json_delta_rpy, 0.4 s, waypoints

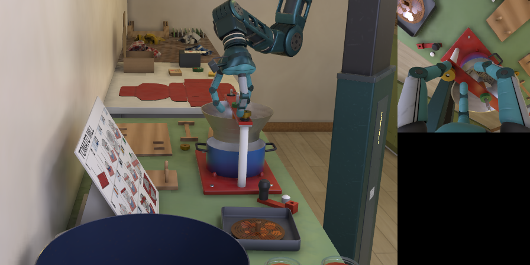R 108 400 985, -1 1 -100, 77 -64 -1, 51, tips 0 -37 153, 28 16 153, -28 16 152. Base. Camera -557 1666 1356, 50 -82 -30, -85 -53 2

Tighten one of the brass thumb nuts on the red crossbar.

{"arm": {"position": {"x": 6.3, "y": -31.9, "z": -0.3}, "rotation": {"roll": -0.2, "pitch": -0.1, "yaw": -0.2}, "grip": 0.31, "thumb": {"thumb_x": 0.0, "thumb_y": 7.6, "thumb_z": -1.0}, "index": {"index_x": 0.3, "index_y": 0.5, "index_z": -0.6}, "middle": {"middle_x": -0.3, "middle_y": 0.2, "middle_z": 0.1}}, "base": {"forward": 0.1, "left": 0.0, "turn_left": 0.0}}
